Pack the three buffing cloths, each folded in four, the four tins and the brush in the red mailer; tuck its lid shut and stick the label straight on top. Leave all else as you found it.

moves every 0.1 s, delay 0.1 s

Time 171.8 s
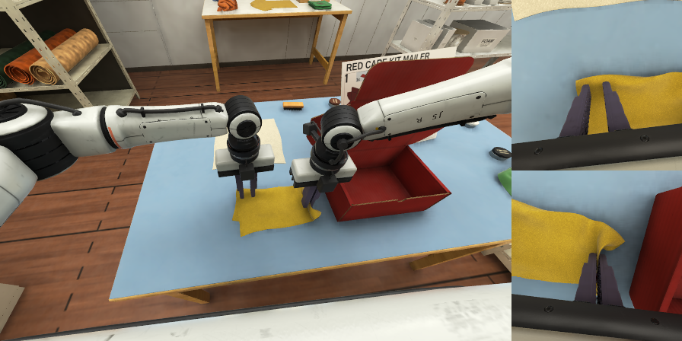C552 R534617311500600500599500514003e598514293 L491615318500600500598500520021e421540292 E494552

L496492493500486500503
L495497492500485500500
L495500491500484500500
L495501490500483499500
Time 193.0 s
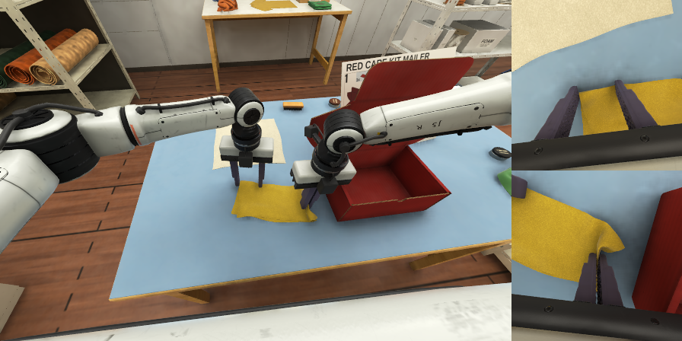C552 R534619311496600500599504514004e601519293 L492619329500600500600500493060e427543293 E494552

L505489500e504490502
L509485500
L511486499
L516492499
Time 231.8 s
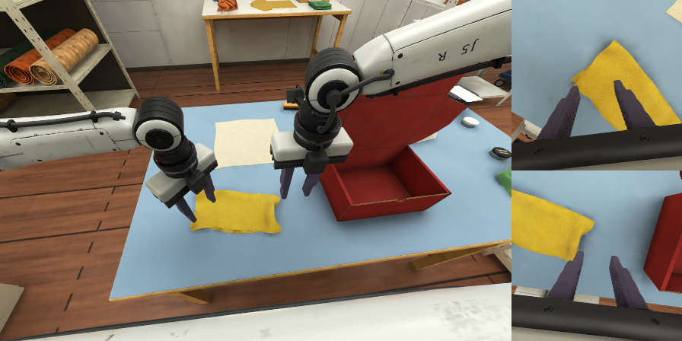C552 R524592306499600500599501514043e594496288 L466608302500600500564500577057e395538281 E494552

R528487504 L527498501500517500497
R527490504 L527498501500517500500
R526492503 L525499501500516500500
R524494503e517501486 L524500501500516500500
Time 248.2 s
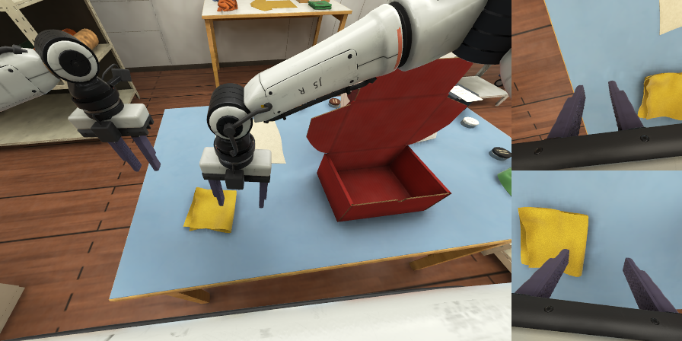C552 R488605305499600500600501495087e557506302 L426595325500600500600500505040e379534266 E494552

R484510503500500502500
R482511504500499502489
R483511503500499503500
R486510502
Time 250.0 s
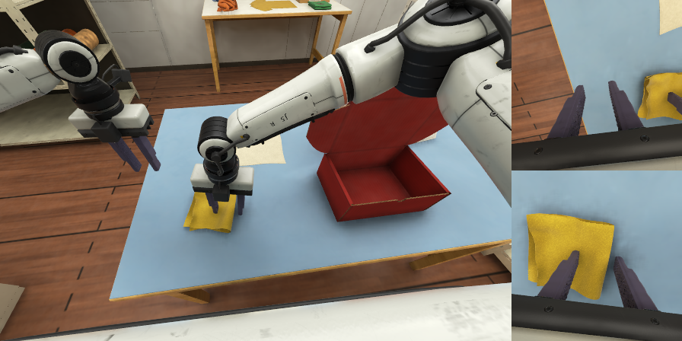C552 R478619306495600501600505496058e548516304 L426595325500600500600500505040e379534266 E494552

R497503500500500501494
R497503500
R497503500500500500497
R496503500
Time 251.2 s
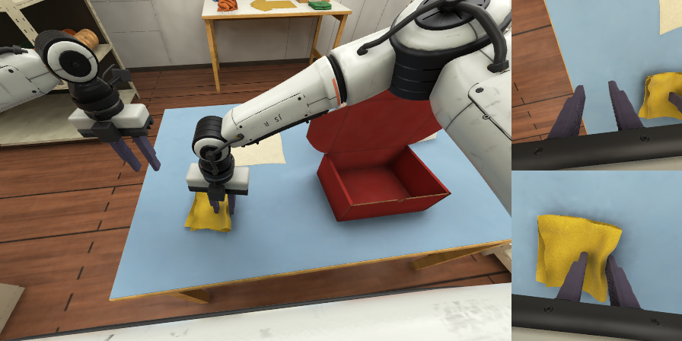C552 R475619307494600500600506496027e546517304 L426595325500600500600500505040e379534266 E494552

R498503500500500499495
R497503500
R498503500500500500496
R498503500
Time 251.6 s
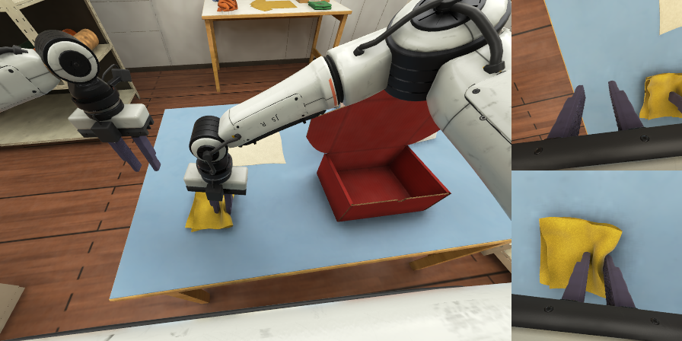C552 R474619307494600501600506496019e545517304 L426595325500600500600500505040e379534266 E494552

R498503500499500500495
R497503500
R498503500500500499493
R497503500500500500493
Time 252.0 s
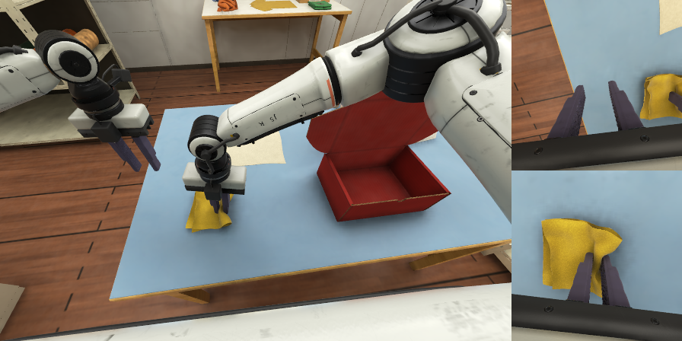C552 R474619307494600500600506496007e544517304 L426595325500600500600500505040e379534266 E494552

R496503500500500500500
R496502500
R497502499
R497501499
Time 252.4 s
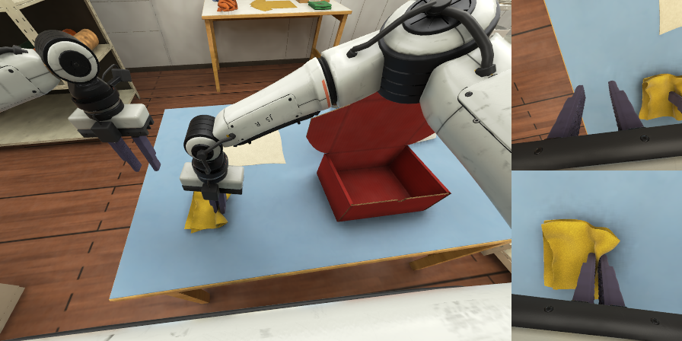C552 R472619307494600500600506496006e543518304 L426595325500600500600500505040e379534266 E494552

hold
R499501500
hold
hold
R506488500500500497500
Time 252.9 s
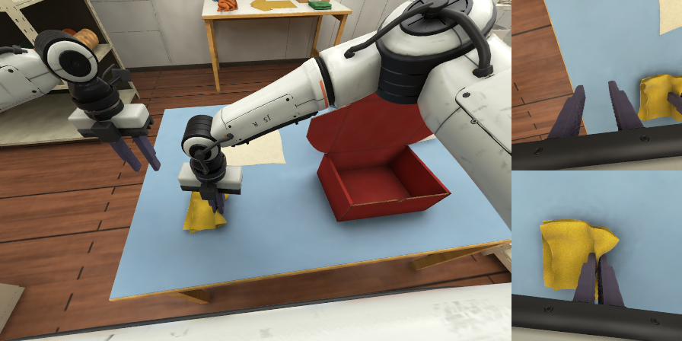C552 R472619307494600500600506496005e543518304 L426595325500600500600500505040e379534266 E494552

R512475501500499495500
R516472502500499496495
R519475502499499498500
R523478504499498499500
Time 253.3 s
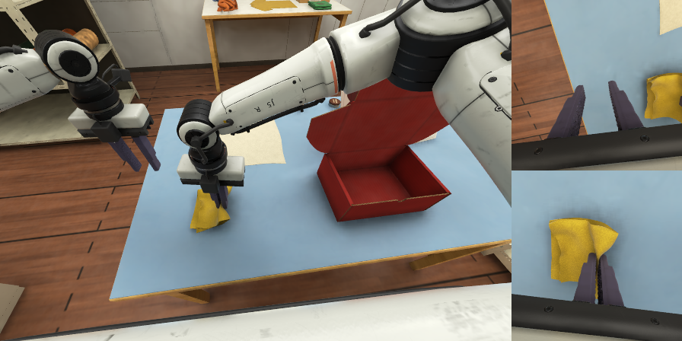C552 R477609307499600500600501497005e548511303 L426595325500600500600500505040e379534266 E494552

R526481504500497500500e526483497
R529483504500498500500
R531484505500498499500
R532486505499497499500
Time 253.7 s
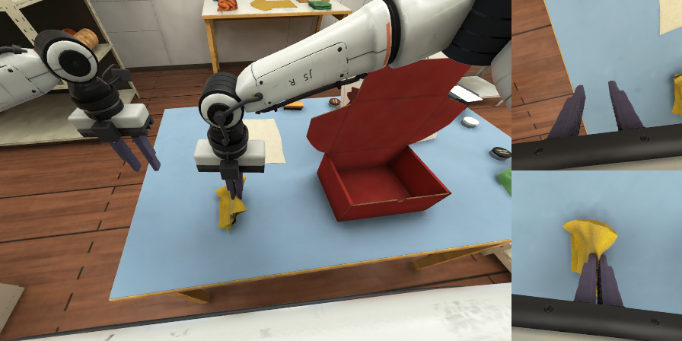C552 R489601309499600501600501500004e561505302 L426595325500600500600500505040e379534266 E494552

R533487505499497499500
R533489505500497500500
R533492505500497500500
R533494505500497499500
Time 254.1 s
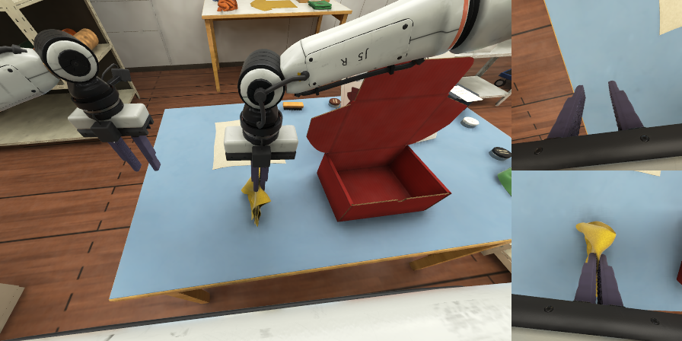C552 R503596311499600500600501505004e576503299 L426595325500600500600500505040e379534266 E494552

R534495505500497499500e529497490
R535495505500497499500e530497488
R536495506500497500500e531501487
R535496506500497500500e530503486
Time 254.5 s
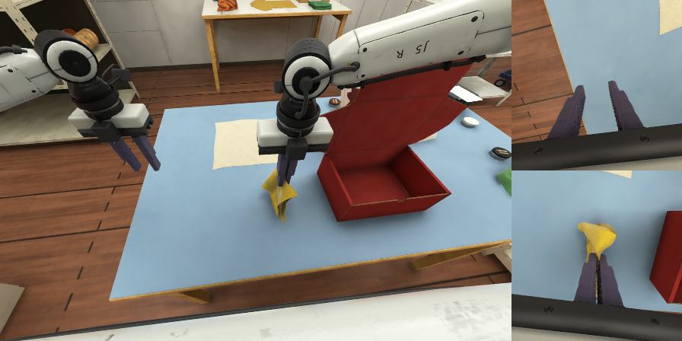C552 R519593314499600500600500509004e590503294 L426595325500600500600500505040e379534266 E494552

R534497505500497499500e528503486
R532498504500498499500e526504486
R530498504499498499500e524503486
R527499505
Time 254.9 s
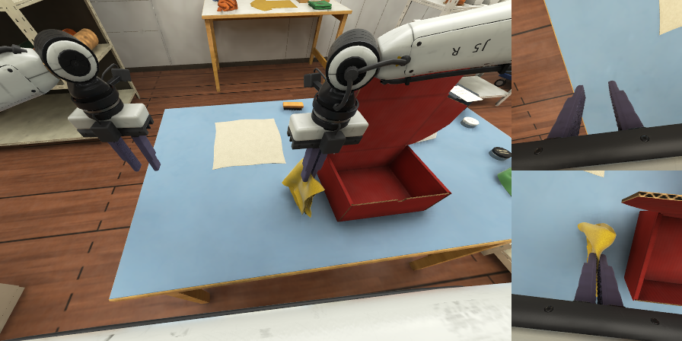C552 R533592316499600500599500513004e602504287 L426595325500600500600500505040e379534266 E494552

R524500504
R522500503
R520500503
R518501503
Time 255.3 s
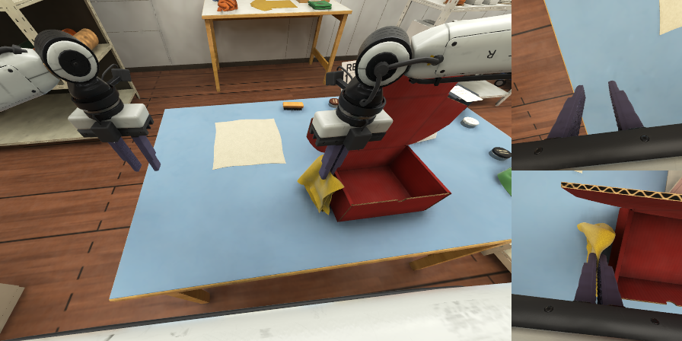C552 R544592318500600500599500514004e609507283 L426595325500600500600500505040e379534266 E494552

R517501503
R517501503
R516501503
R516501503
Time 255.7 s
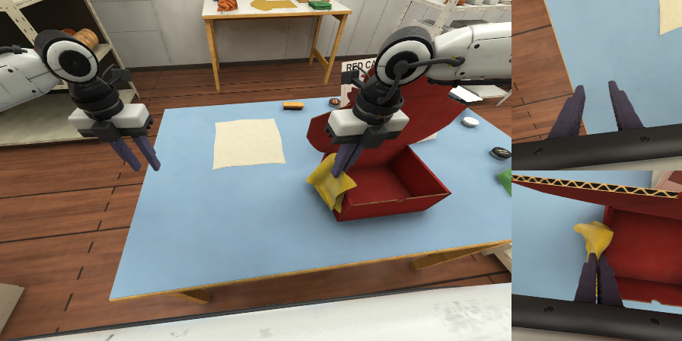C552 R551592319500600500599500514004e613509279 L426595325500600500600500505040e379534266 E494552

R516502503e509502491
R515502502e508501491
R515503502
R515505503
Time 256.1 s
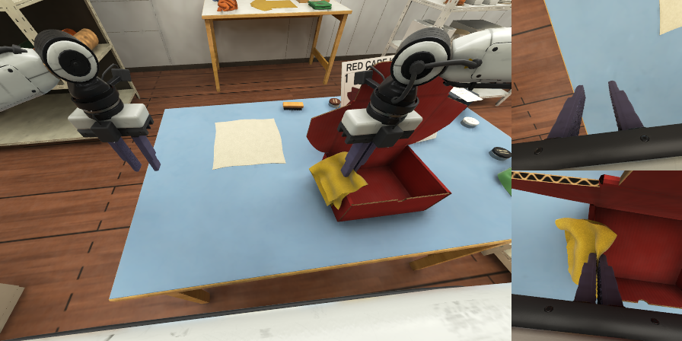C552 R558593320500600500599500514004e617510275 L426594325500600500600500505040e379533266 E494552

R514509503500500500500
R513511502e509515495
R513512502
R514513502
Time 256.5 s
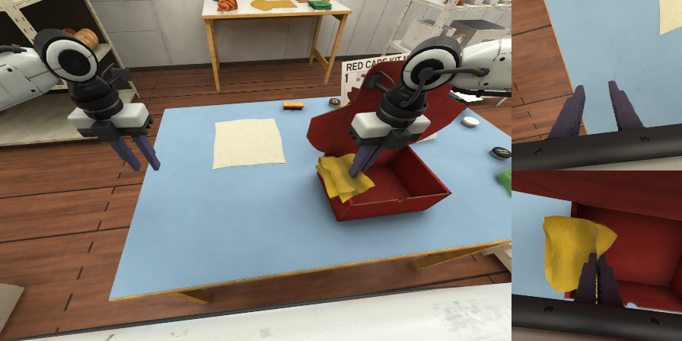C552 R564597321500600499599500514004e621516273 L426595325500600500600500505040e379534266 E494552

R513514503
R513514502
R514512502
R514511502
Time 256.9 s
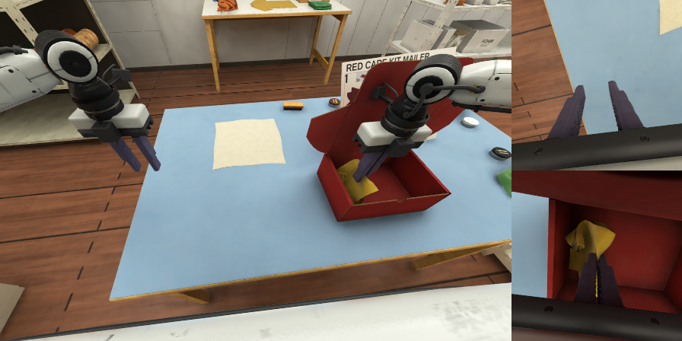C552 R570603322500600499599500514004e623519271 L426595325500600500600500505040e379534266 E494552

R514510503
R515510503e506510493
R515509502e506511493
R515509502
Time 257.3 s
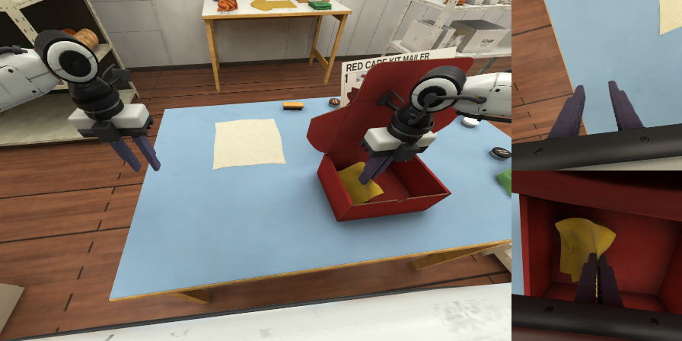C552 R576607323500600499599500514004e625523268 L426595325500600500600500505040e379533266 E494552

R515509503
R515509502
R516508502
R517508502
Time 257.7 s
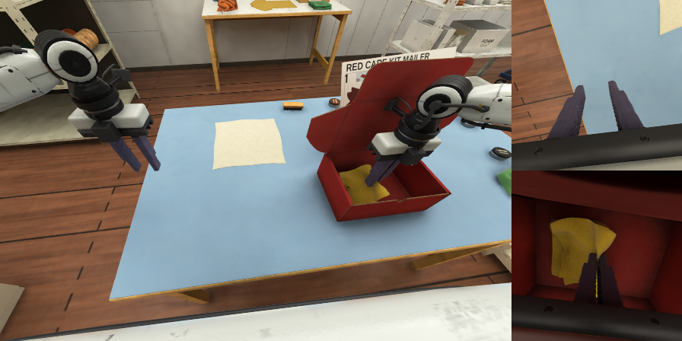C552 R583611324500600500599500514004e627525266 L426595325500600500600500505040e379534266 E494552

R518509503
R519509503
R519509502
R516507502
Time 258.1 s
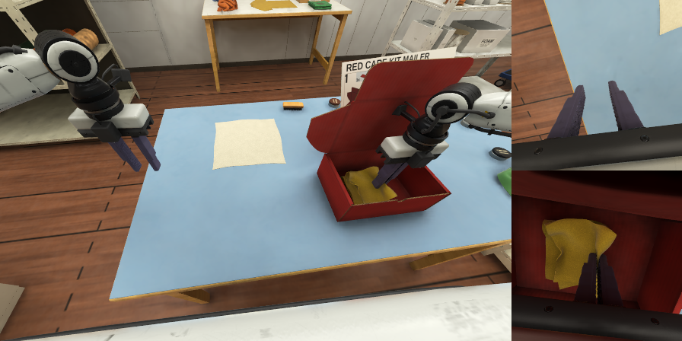C552 R591615325500600500599500514004e628527263 L426595325500600500600500505040e379534266 E494552

R511504502
R505502501
R502501500
hold
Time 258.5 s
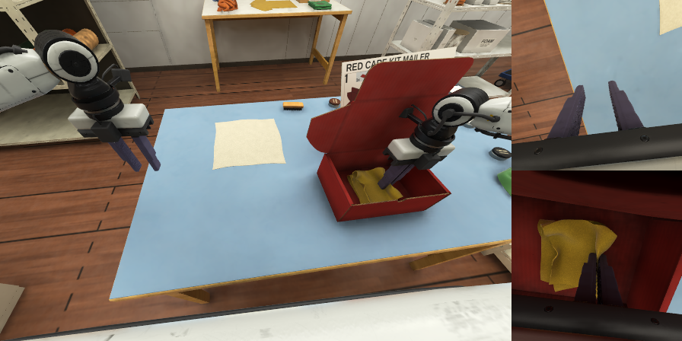C552 R595617326500600500599500514004e629527262 L426595325500600500600500505040e379534266 E494552

hold
R502501501
R504502502
R505502503
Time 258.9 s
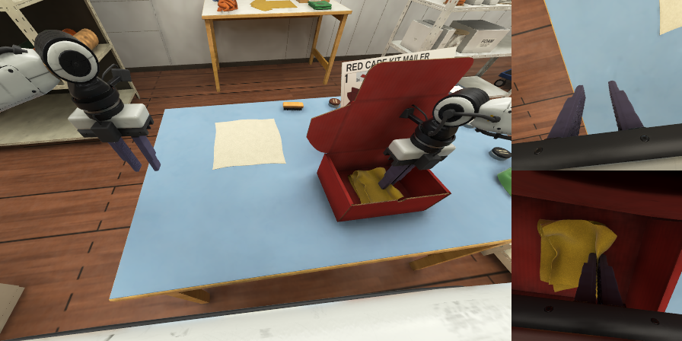C552 R596617326500600500599500514004e629528262 L426595325500600500600500505040e379534266 E494552

R505501504
R504501502
R503501501500500500510
R503501501
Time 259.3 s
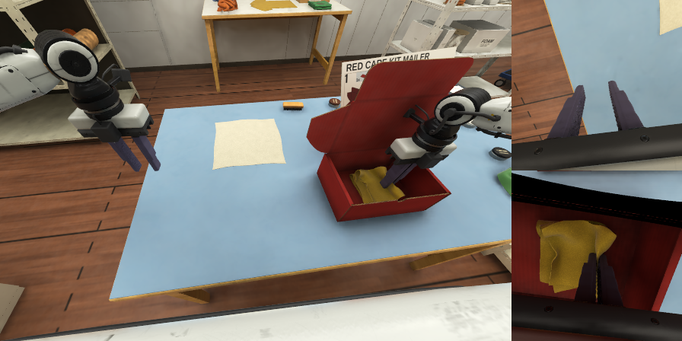C552 R598617327500600500599501514004e629528263 L426595325500600500600500505040e379534266 E494552

R503500501500500500524
R505500500
R506500501
R505500501
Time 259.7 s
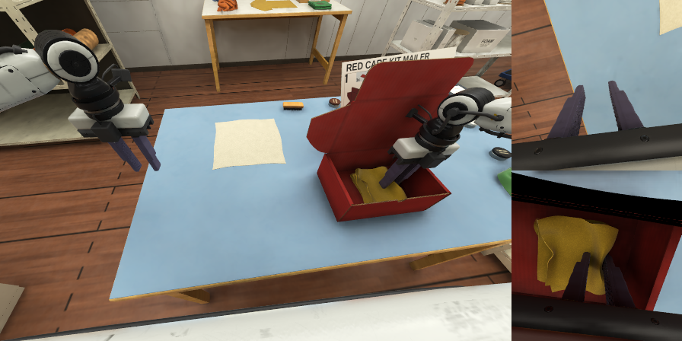C552 R600617328499600500599501514028e629528262 L426595325500600500600500505040e379534266 E494552

R502499501
R501497500
R500496500
R500497500
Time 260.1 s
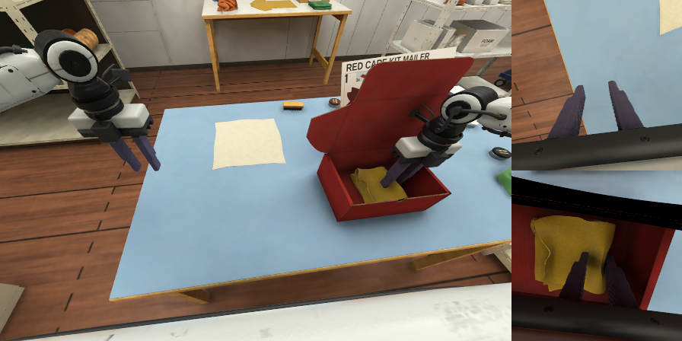C552 R600616328499600500599501514028e629528262 L426595325500600500600500505040e379534266 E494552

hold
hold
hold
R500488500
R499475500
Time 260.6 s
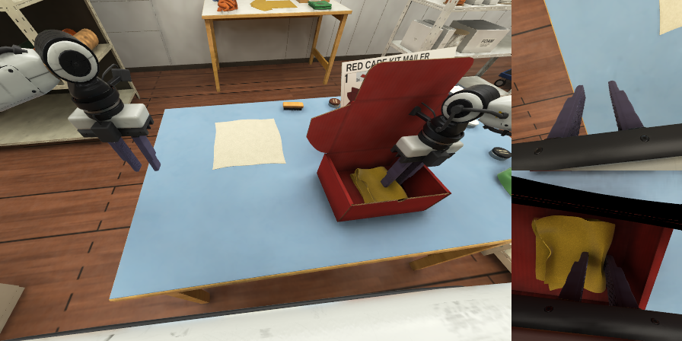C552 R600616328500600499599500514028e629527261 L426595325500600500600500505040e379534266 E494552

R497467499
R495465499e501492496
R490467498500502500500e499491500
R484471497500503499500e498490502
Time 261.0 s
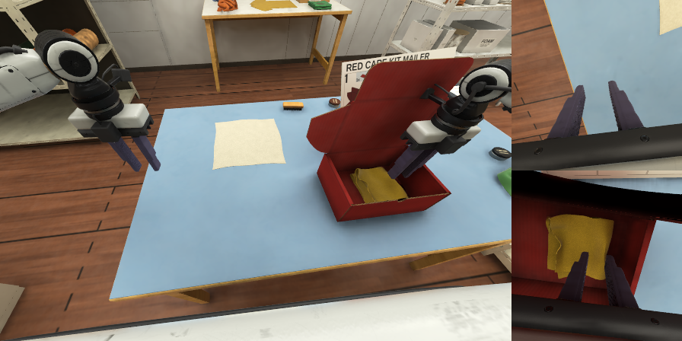C552 R599601328499600500599501513028e630525259 L426595325500600500600500505040e379534266 E494552

R478475496500505499500
R473476495500507500500
R469480494499508501500
R467483493499509501503
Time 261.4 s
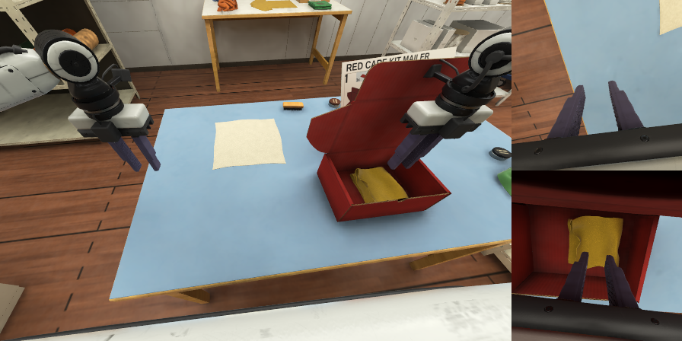C552 R588590325500600501600500504028e628521262 L426595325500600500600500505040e379534266 E494552

R467488493500509500500
R466492493500509500500
R463494493499510500500e488486516
R459495492499512501500
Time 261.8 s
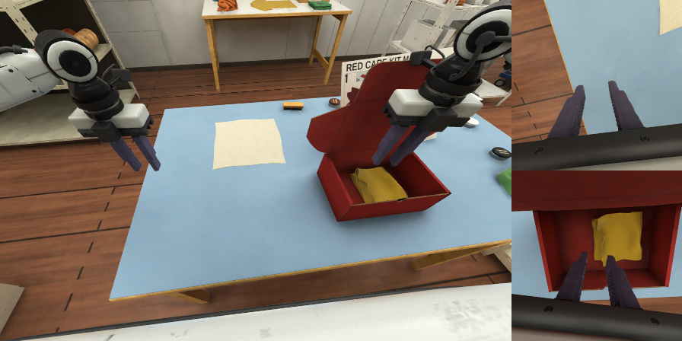C552 R573585322500600500600500490031e624516268 L426595325500600500600500505040e379534266 E494552

R457495491500512501500
R458496490500512501500
R462497492500512501500
R467498493500510500500e482487516
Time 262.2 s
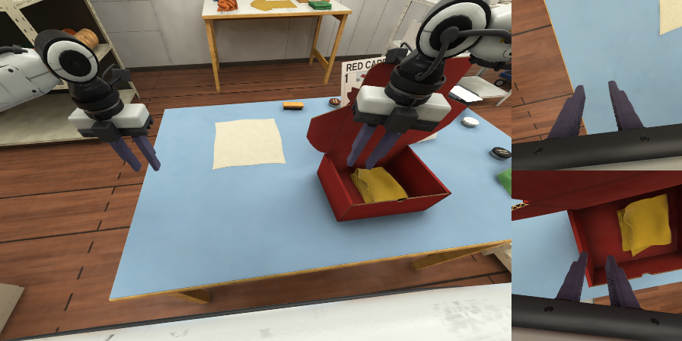C552 R555583318500600500596500472031e616511277 L426595325500600500600500505040e379534266 E494552

R475498495500507500500
R484498497500505501500
R492500498 L500500500
hold
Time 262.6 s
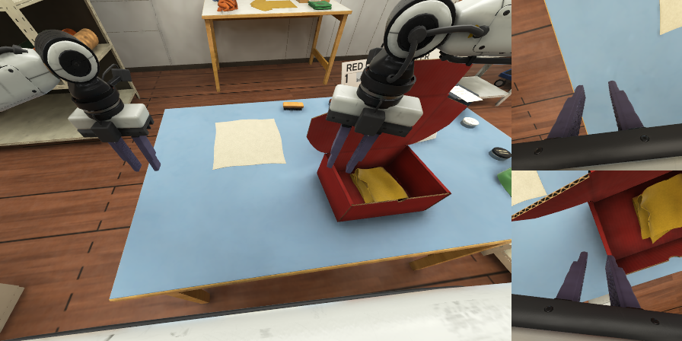C552 R546582316500600500593500462031e611508281 L426595325500600500600500505040e379534266 E494552

hold
hold
R497501501500501500500 L501500501500501500500
R493502501500503500500 L503501502500503500497
R488503502500505500500 L505502503500506500500
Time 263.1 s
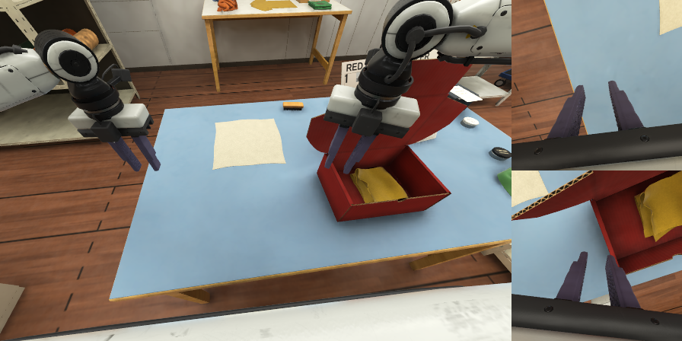C552 R544583316500600500592500461031e610507282 L426595325500600500600500503040e379534267 E494552

R484504502500507500500 L507502504500509500500
R479505503500509500500 L510502505500511500500
R475507503500511500500 L512503506500513500500
R474508504500512500500 L513504507500515500500
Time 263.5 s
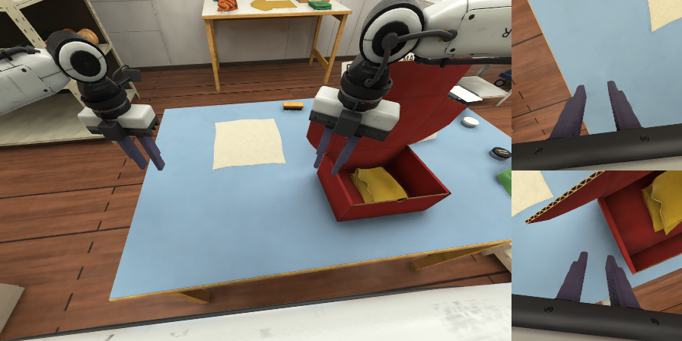C552 R536585317500600500587500451031e603506287 L430596327500600500599500489037e382534270 E494552

R473509505500513500500e477495514 L514504508500516500500
R473510505500514501500e475495513 L515504508500517500500
R475509506501514501500e477498512 L515504508500517500496
R478509508501514500500 L515504509500517500500
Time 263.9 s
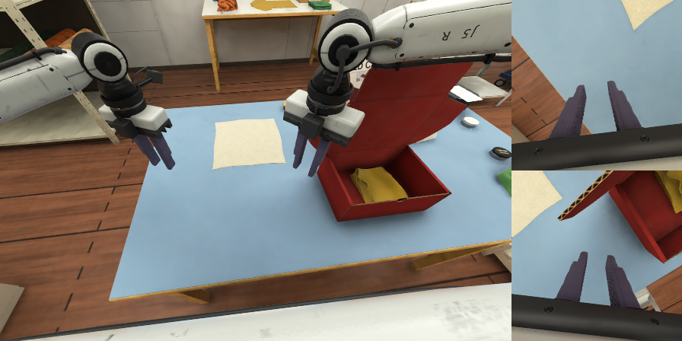C552 R525588319500600500575500434031e592505294 L436597331500600500594500465037e387535275 E494552

R480510509500513500500 L516505509501517500495
R485511509500513501500 L515505509501517500500
R490510510500512501500 L514505509500516500500
R494509512501511500500 L515505509500515500500
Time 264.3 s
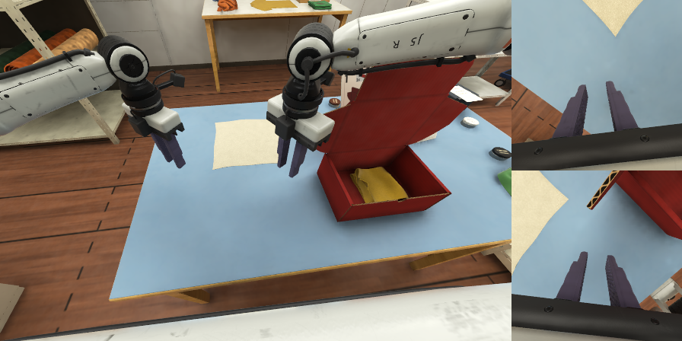C552 R517593323500600500560500420031e584506298 L443599335500600500581500442032e393536279 E494552

R495510514501511500500 L516506509500516500500e514500509
R496510517500511500500 L516506510500517500500e515500509
R496511519500511500497 L517506511501517500497e515500509
R496512521500512501497 L517507511501517500497
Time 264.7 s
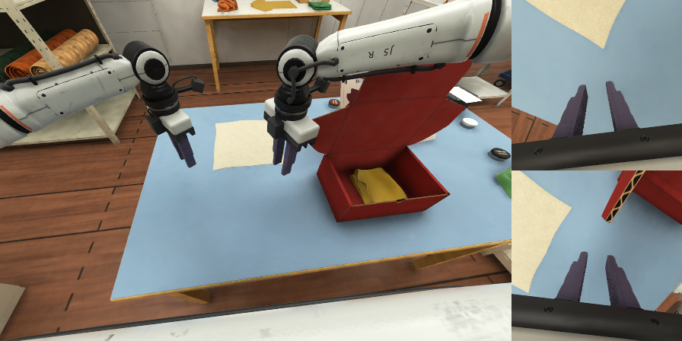C552 R515598330501600499546499411031e579510300 L449603339500600499564500423032e400537284 E494552

R496511522501511501497 L517506511500517500500
R496511522501510500500 L517507511500516500500
R496513523501510500500 L517509511501516500500
R496513523500509500500 L516510511501515500500
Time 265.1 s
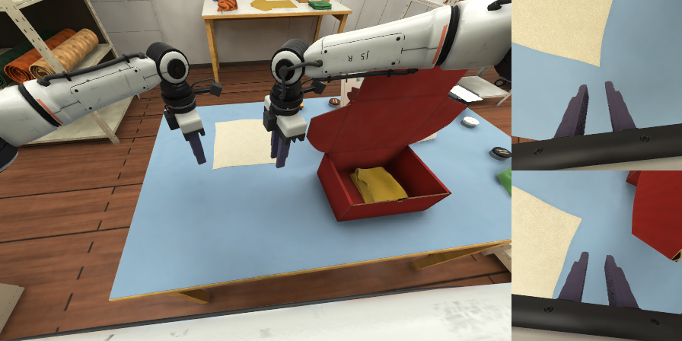C552 R513603339500600499530500405028e574514303 L457605344500600500543500410029e408538288 E494552

R497514523500508500500 L515510511500514500500
R497516524501507500500 L515512511500513499500
R497518525501506500500 L514514510501512499500
R498517523501505500500 L512514509501510500500
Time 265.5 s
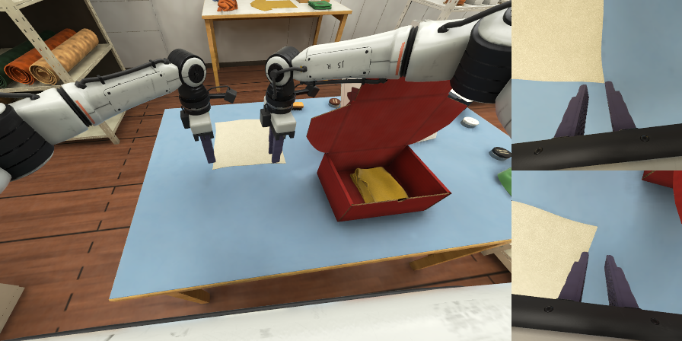C552 R512609350500600499519499402028e567521305 L464610348500600499523499403029e417540291 E494552

R498515518501504500500 L510512507500507500500
R499513510 L505512504500504500500
R500512504 L501512501
R500510501 L500510500
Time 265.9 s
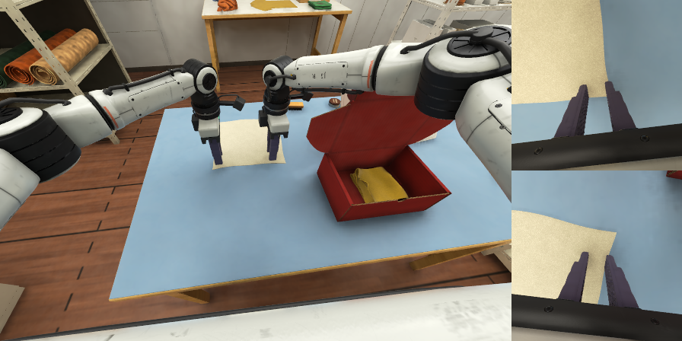C552 R511616356500600499514499401028e562526306 L467616351500600499513499401029e421543291 E494552

R500508500 L500508500
R500506500 L500506500
R500505500 L500505500
R500503500 L500503500
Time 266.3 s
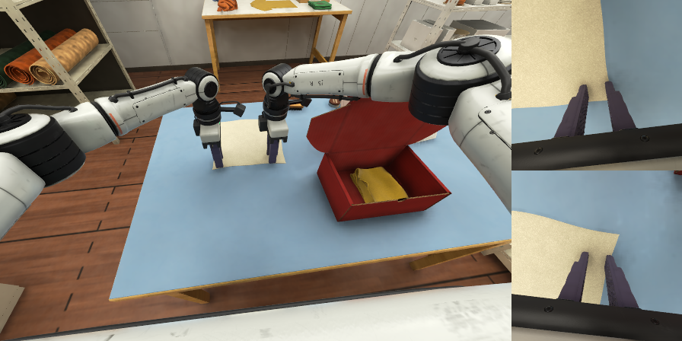C552 R511619356500600500514500401028e562528307 L467619351500600500514500401029e422544291 E494552

L500502500500500500497
R500503500500500500496 L500502500500500500495
hold
R500503500500500500495
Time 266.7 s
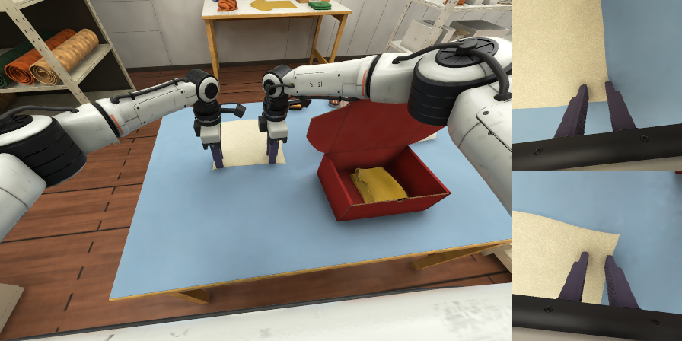C552 R511619356500600500514500401028e562528307 L467619351500600500513500401024e421545292 E494552

L500502500500500500497
hold
hold
R500503500500500500495 L500502500500500500497
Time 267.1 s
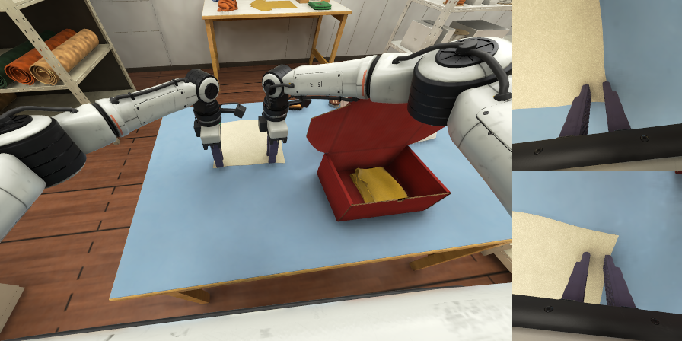C552 R511619356500600500514500401023e562528307 L467619351500600500513500401021e421545292 E494552

hold
hold
R500503500500500500495 L499502501500500500495
hold
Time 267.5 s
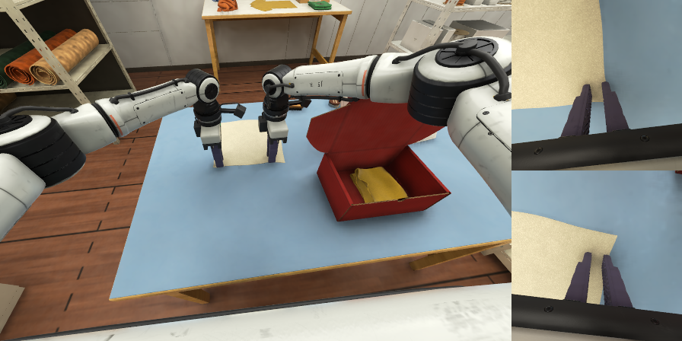C552 R511619356500600500514500401014e562528307 L467619351500600500513500401014e421545292 E494552

R501503500500500500493 L499502501500500500493
R501503500500500500493 L499502500500500500493
R501503500500500500495 L499502500499500500495
L499502500499500500495
